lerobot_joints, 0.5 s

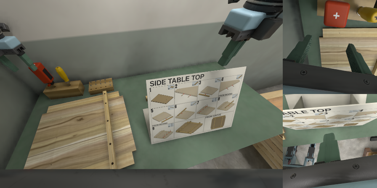R joints 143 48 -89 103 -68 106 -142, 463 -246 344, 1 0 -100, 34 -94 0, 0. L joints 146 54 -123 63 109 -91 8, 567 511 244, -1 0 -100, 6 -100 0, 70. Torso joints 405. Base. Head 0 50. Camera 191 0 515, 64 0 -77, 0 -100 0
{"right_j1.pos": 143.4, "right_j2.pos": 48.0, "right_j3.pos": -88.9, "right_j4.pos": 102.7, "right_j5.pos": -68.0, "right_j6.pos": 105.7, "right_j7.pos": -142.3, "right_grip.pos": 0, "left_j1.pos": 146.3, "left_j2.pos": 53.8, "left_j3.pos": -122.7, "left_j4.pos": 62.8, "left_j5.pos": 109.0, "left_j6.pos": -91.1, "left_j7.pos": 7.7, "left_grip.pos": 64, "t1.pos": 404.9, "forward.pos": 0.0, "left.pos": 0.0, "turn_left.pos": 0.0, "pan.pos": -0.1, "tilt.pos": 50.1}

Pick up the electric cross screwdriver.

{"right_j1.pos": 143.4, "right_j2.pos": 47.8, "right_j3.pos": -88.9, "right_j4.pos": 102.7, "right_j5.pos": -68.0, "right_j6.pos": 105.7, "right_j7.pos": -142.1, "right_grip.pos": 0, "left_j1.pos": 141.2, "left_j2.pos": 60.2, "left_j3.pos": -120.4, "left_j4.pos": 74.0, "left_j5.pos": 104.2, "left_j6.pos": -85.3, "left_j7.pos": 19.9, "left_grip.pos": 64, "t1.pos": 405.1, "forward.pos": -0.1, "left.pos": 0.0, "turn_left.pos": 0.0, "pan.pos": 0.0, "tilt.pos": 50.0}
